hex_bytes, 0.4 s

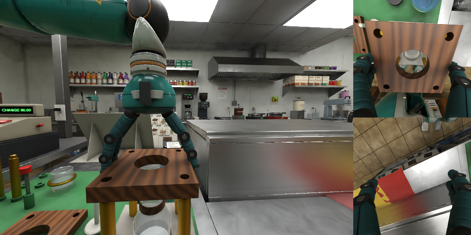R 391 -78 58, 0 100 0, -95 0 33, 126, tips 0 -75 146, 12 74 147, -12 74 147. L -45 93 205, 1 100 1, 100 -1 6, 126, tips 0 76 145, 12 -73 146, -12 -73 146. Base. Head 19 4. Camera 282, 0 7 100, 100 0 0

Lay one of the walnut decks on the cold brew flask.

8008008008008008000008008008008008008008008008008017FE85A80080080013B800800800800800800800800800800800800800800
